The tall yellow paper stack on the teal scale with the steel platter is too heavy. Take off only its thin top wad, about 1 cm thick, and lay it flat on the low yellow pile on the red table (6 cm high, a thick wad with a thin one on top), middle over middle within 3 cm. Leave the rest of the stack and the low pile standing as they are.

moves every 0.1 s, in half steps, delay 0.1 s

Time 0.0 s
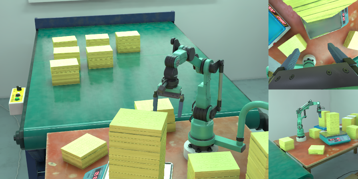C524 R521673581493600496405494529076

hold
R496496500496490504500
R490490501489476507500
R484484503483460514500
R480478504478446522500
R476472504475438528500
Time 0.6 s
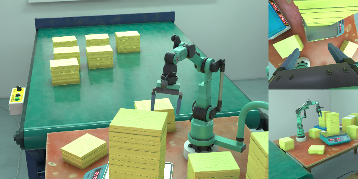C524 R518669582486597481401486503076

R474468502473432534500
R476468496474432538500
R479468490474434542500
R480470482476434546500
R480476476478436548500
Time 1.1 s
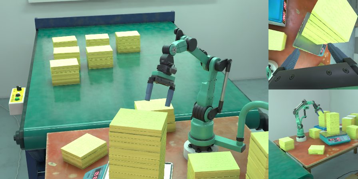C524 R511661580475581446428448454076

R483482470480440548500
R485490469484446545500
R487498471486454539500
R490502477491464529500
R495504486494478520500
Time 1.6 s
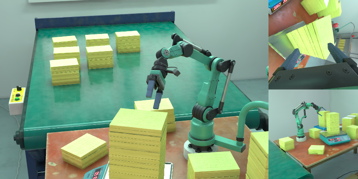C524 R508658573478563425475422442076

R499502492497490510500
R500500496500496504500
hold
hold
R483516470500498500500
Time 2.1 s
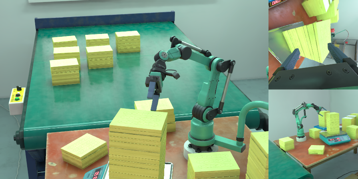C524 R507659571480560423485420442076

R469532443
R473534445
R481530464
R490526481
R497524494
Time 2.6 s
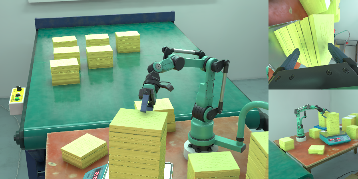C524 R501667560480560422486420442076

R500514500
R500508502
hold
hold
hold
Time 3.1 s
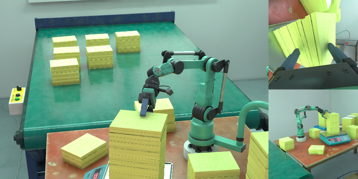C524 R501669560480559422486420442076

R501502506
R505502514
R506502523
R506502527
R506502525
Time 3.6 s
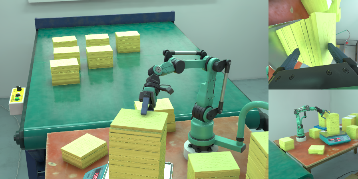C524 R502669563480559422486420442076

R506502523
R505500514
hold
hold
hold
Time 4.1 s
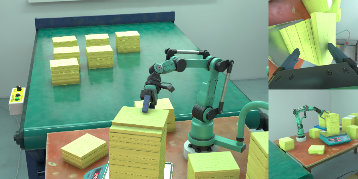C524 R503669567480560422486420442076

R500488500488498503500
R500478500473498506494
R500478500467500507500
R500484498467500507483
R500488498467500509500
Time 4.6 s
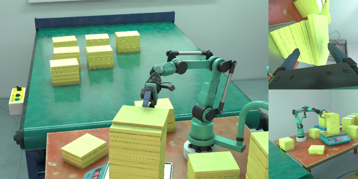C524 R503664566478540411490408461059

R500488500467500509488
R500488502467500507500
R500488500467500507489
R500488500467500509500
R500490502469500507500
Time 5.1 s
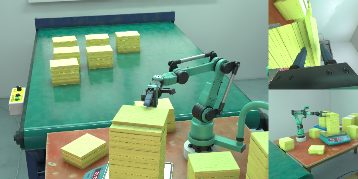C524 R503662566476512404497401488036

R502494502482500504500
R502498500494500501500
hold
R500500500500500500464
hold
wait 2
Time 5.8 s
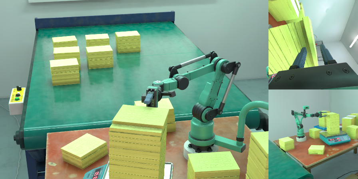C524 R503661567476500403500400500036

hold
hold
hold
hold
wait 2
R500484502
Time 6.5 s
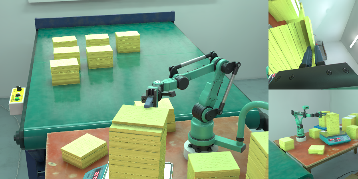C524 R503661567476500403500400500008

R497470508498502500500
R482472518494514495500
R465482531491528493500
R452486542489538491500
R443488549485544491500
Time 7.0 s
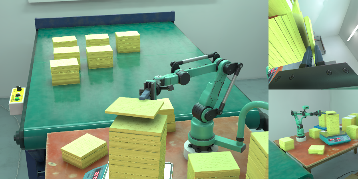C524 R496654573459496409496400506008

R443494551485546489500
R443500553487548489500
R443510555491550487500
R443520555493548485500
R445532557496548482500
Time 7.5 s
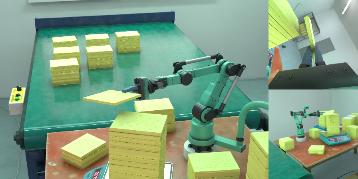C524 R482655586426494433491402519008

R449540556498548482500
R451548554502546480500
R453558554504544476500
R457566552506544474500
R459570553506544474500
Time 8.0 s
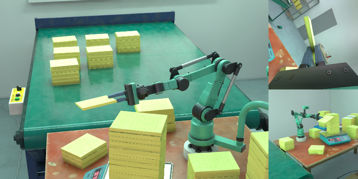C524 R467670603404513475480405525008

R461574553508542475500
R465578553510542475500
R467578553510542473500
R467578553510542473500
R469580553510542475500
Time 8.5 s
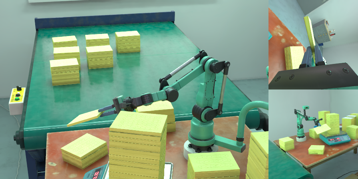C524 R457691618409537516468409527008

R471580556510542475500
R476570548508538477500
R478564542508536477500
R483550533506528482500
R488536525503520488500
